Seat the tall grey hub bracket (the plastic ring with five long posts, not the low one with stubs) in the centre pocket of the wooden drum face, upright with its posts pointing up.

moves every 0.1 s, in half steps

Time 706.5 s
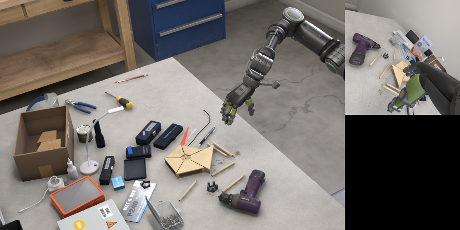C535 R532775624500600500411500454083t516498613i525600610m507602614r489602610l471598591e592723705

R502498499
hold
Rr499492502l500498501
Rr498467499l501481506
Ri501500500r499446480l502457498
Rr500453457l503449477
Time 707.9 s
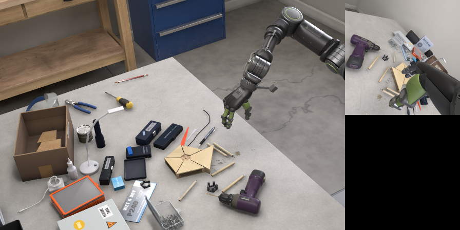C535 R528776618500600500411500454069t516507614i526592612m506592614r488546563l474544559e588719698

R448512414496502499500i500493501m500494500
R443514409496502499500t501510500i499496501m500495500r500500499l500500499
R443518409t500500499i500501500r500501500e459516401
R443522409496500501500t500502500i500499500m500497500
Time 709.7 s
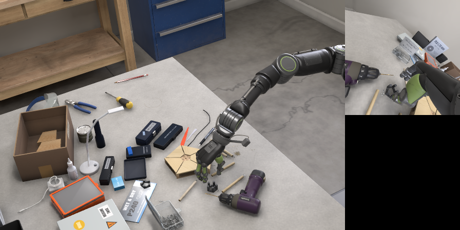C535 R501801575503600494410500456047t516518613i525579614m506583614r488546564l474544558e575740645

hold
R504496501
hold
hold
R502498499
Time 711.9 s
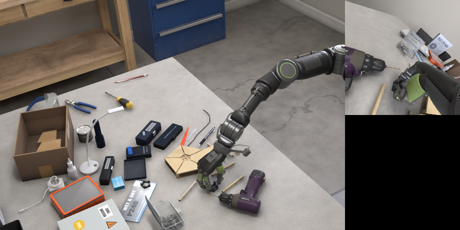C535 R501812575503600494410500456033t516523613i526569614m506575614r488546564l474544558e575745644

Rt500504500i500495499m500495500
Rt500506500i500495499m500495500
Rt500506500i500498500m500495500
Rt500501500m500495500
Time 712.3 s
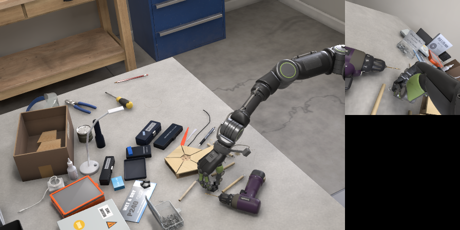C535 R501812575503600494410500456025t516526614i526565613m506571615r488546564l474544558e575745644

Rt500503499i500503500m500499499
Rt500505498m500498499r500500498l500500499
Rt501508498i500501500m500497499l500500498
Rr500500497
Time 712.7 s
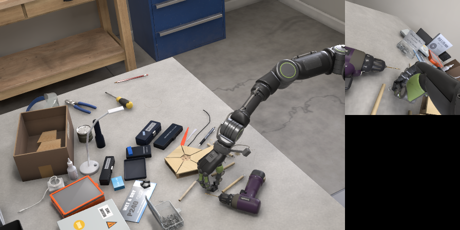C535 R501812575503600494410500456025t516528613i526567613m506571615r488546562l474544556e575745644

Rt500505499m500495499
hold
hold
R502480500500502500500
R501460504500504500500
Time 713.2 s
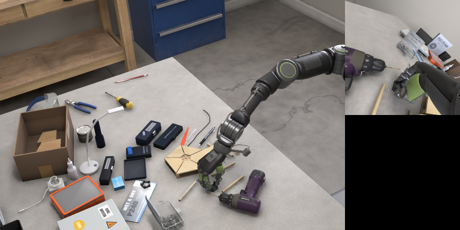C535 R501811575503600494410500456024t516528613i526566613m506571615r488546561l474544556e575744644

R490440522500512500500e495472521
R476434544500520500500e495468528
R462446569500528500500e495472530
R453466585500532500500
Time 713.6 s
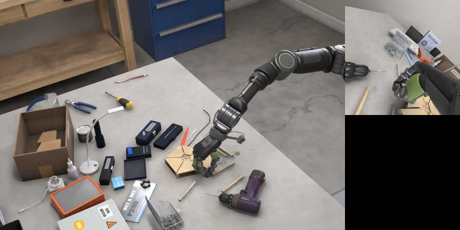C535 R496799583502600493405500468024t516528613i526566613m506571615r488546561l474544556e574738649

R447486594502534500500
R445494595502534500500
R447502594502534500500
R452508589500530500500
